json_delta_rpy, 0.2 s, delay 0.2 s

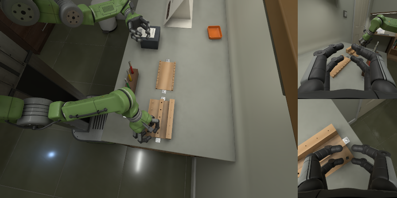R 532 -207 57, 37 -30 -88, -62 -78 0, 19, tips 18 -17 131, 18 17 131, -18 17 130, -18 -17 131. L 477 251 190, 50 -87 0, -87 -50 0, 18, tips 18 17 147, 18 -17 147, -18 -17 147, -18 17 146. Base. Camera 561 -295 716, -7 37 -93, 100 6 -5

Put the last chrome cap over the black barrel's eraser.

{"right": {"position": {"x": 0.5, "y": -0.3, "z": -6.8}}}
